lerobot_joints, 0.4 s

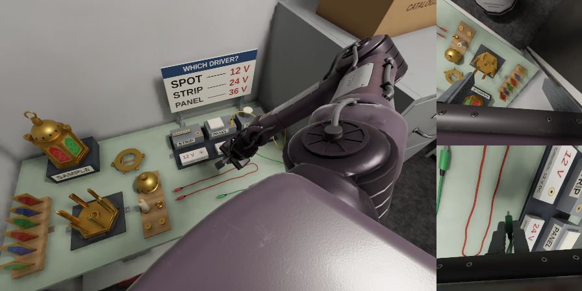R joints 64 85 -119 107 -13 -26 -169, 368 -436 102, 39 -11 -91, 91 -7 40, 11. L joints 148 29 -131 101 -75 46 150, 471 181 536, 0 0 -100, 0 100 0, 110. Torso joints 934. Base. Head -50 53. Camera 103 -59 816, 38 -46 -80, -77 -64 0
{"right_j1.pos": 64.0, "right_j2.pos": 85.0, "right_j3.pos": -119.0, "right_j4.pos": 106.8, "right_j5.pos": -13.4, "right_j6.pos": -26.4, "right_j7.pos": -169.0, "right_grip.pos": 10, "left_j1.pos": 148.0, "left_j2.pos": 29.4, "left_j3.pos": -131.1, "left_j4.pos": 101.3, "left_j5.pos": -75.1, "left_j6.pos": 45.8, "left_j7.pos": 149.6, "left_grip.pos": 100, "t1.pos": 933.6, "forward.pos": 0.0, "left.pos": 0.0, "turn_left.pos": 0.0, "pan.pos": -50.1, "tilt.pos": 53.1}

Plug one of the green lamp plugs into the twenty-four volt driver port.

{"right_j1.pos": 69.9, "right_j2.pos": 71.7, "right_j3.pos": -124.9, "right_j4.pos": 100.1, "right_j5.pos": -27.4, "right_j6.pos": -50.7, "right_j7.pos": -171.7, "right_grip.pos": 0, "left_j1.pos": 148.0, "left_j2.pos": 29.5, "left_j3.pos": -131.1, "left_j4.pos": 101.4, "left_j5.pos": -75.0, "left_j6.pos": 45.7, "left_j7.pos": 149.7, "left_grip.pos": 100, "t1.pos": 934.2, "forward.pos": 0.0, "left.pos": 0.0, "turn_left.pos": 0.0, "pan.pos": -50.1, "tilt.pos": 53.1}
